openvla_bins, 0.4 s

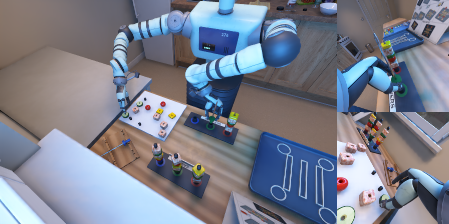R -207 -23 773, 12 76 64, -8 65 -76, 35, tips 13 7 104, 13 72 105, 5 36 62. L 196 27 685, -4 89 45, -96 -16 22, 13, tips 13 -21 104, 13 -54 106, 6 -38 53. Base. Camera 634, -8 -63 -77

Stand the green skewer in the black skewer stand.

113 143 141 146 210 121 110 128 128 128 128 128 128 128 128 128 128 129 129 127 128 128 0 127 128 128 128 128 128 128 128 128 128 128 128
